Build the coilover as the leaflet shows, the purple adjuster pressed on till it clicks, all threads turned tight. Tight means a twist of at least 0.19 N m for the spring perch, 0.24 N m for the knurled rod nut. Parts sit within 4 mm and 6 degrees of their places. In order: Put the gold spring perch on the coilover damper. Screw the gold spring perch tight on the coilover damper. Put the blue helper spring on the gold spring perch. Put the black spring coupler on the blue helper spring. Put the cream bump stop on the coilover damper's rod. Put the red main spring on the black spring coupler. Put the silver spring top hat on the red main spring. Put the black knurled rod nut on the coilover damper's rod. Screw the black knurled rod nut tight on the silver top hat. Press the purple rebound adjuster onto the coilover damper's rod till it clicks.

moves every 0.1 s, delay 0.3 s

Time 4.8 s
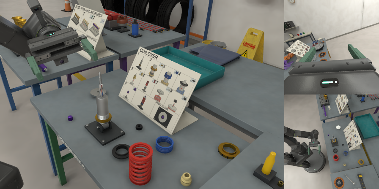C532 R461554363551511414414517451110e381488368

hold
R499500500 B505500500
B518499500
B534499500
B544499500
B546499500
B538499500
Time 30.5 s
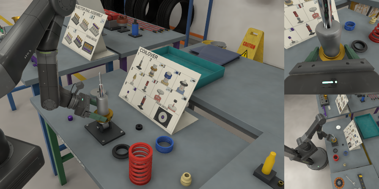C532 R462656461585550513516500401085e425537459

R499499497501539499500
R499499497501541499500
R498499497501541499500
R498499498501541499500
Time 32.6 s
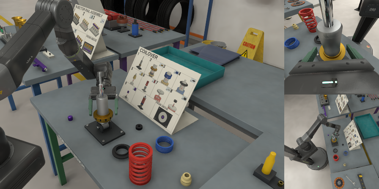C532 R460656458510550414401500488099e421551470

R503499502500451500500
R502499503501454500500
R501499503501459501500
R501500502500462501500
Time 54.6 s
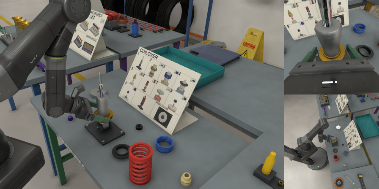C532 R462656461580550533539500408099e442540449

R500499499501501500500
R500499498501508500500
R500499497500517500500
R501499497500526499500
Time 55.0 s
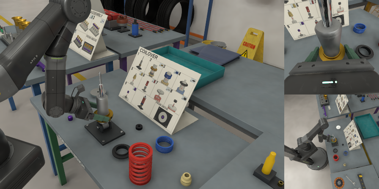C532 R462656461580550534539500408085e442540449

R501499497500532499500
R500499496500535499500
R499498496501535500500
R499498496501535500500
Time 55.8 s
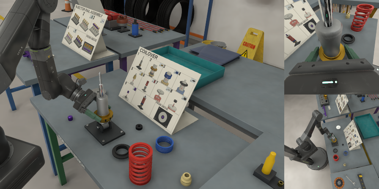C532 R462657459580550467462499407084e409538467

R497499497501541498500
R498499498501539498500
R498499499501532498500
R499499499501522498500
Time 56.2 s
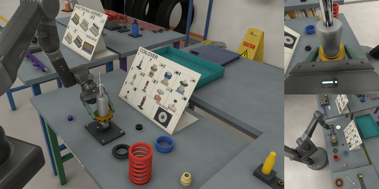C532 R461657458545550426415498447084e411545471

R500499499501511498500
hold
hold
R500499500500500498515
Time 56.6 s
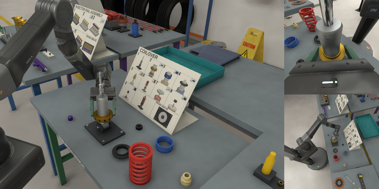C532 R460657458505550413400498493084e422552470

hold
hold
hold
R500499499501498499500
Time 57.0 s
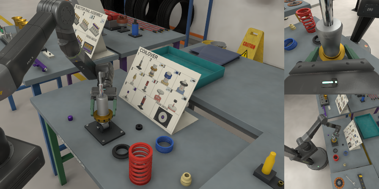C532 R460657458503550413400498496084e423552470

R501499499501488499500
R501499499500476499500
R502499500500464500500
R503499501500455500500
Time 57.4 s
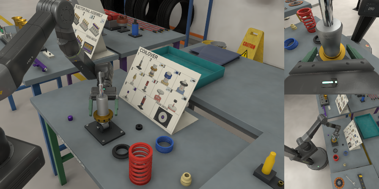C532 R460656458507550414400500492099e422552470

R503499502500451499500
R503499503500452499500
R502499502500456500500
R501500502500461501500
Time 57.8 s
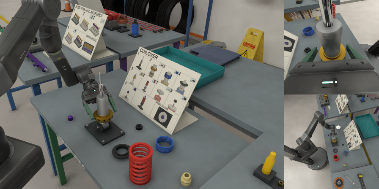C532 R461656458553550431421500439099e411544470

R501501502500464501500
R501500502500465500500
R501500502500465500500
R500500502501466501500
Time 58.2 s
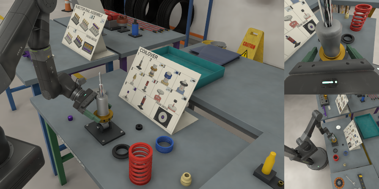C532 R462656460584549476473500404099e410538467

R500500501501470501500
R500499501501477500500
R500499500501488500500
hold
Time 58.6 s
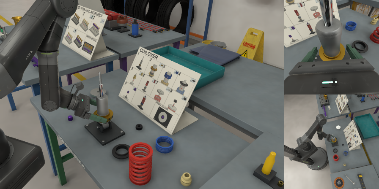C532 R462657461584550520524499403099e429538458

hold
R501499500500500499471
hold
R500499499501500500500
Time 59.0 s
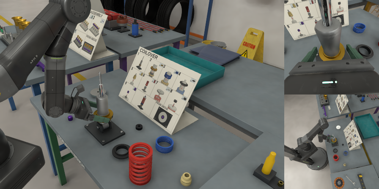C532 R462657461580550533539500408099e442540450

hold
R499499499500500500500
hold
hold
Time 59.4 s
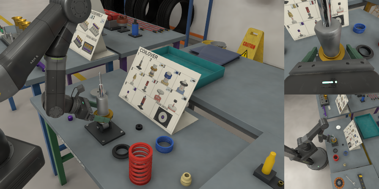C532 R462656461580550533539500408099e442540449

R500500498500507500500
R500500497500516500500
R501500497499526500500
R501499496499532500500
R500499496500534500500
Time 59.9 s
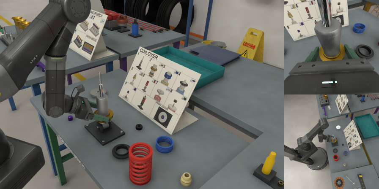C532 R462656461581550531535500406084e440540451

R500499496500534500500
R499499496500535500500
R499499496500538499500
R499499496500540499500
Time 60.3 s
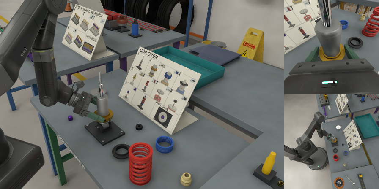C532 R462657460586550492491500400084e417537463

R498499496500541500500
R498499497500541500500
R498499497500541500500
R498499498500539500500
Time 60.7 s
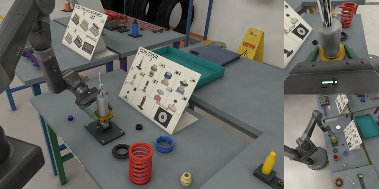C532 R462657459567550445437500422084e407540469

R498499499500532500500
R499499499500523500500
R500499500500512500500
hold
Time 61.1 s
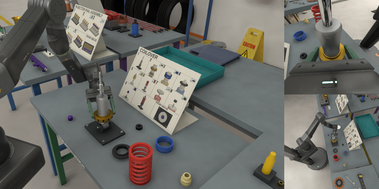C532 R460657458522550416403500474084e417549470

hold
R500499500500500500515
hold
hold
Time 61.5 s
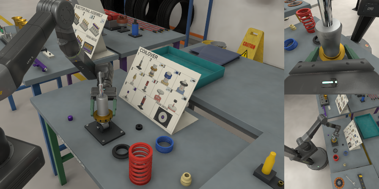C532 R460657458504550413400500496084e422552470

hold
hold
hold
R500500499500498500500
R501500499500489500500
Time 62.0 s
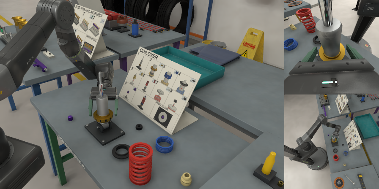C532 R460657458504550413400500496099e422552470

R501499499500478499500
R502499499500465499500
R503498501500455500500
R503498502500451500500
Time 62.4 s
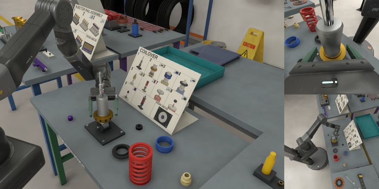C532 R460657458514550414401500484099e421551470

R503499503500452500500
R502500503500456500500
R501500502501461500500
R501500502501463501500
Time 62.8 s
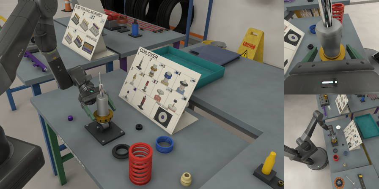C532 R462656459564549441432500426099e409542470

R501500502500464501500
R501500502500465500500
R500500502501466500500
R500500502501470501500
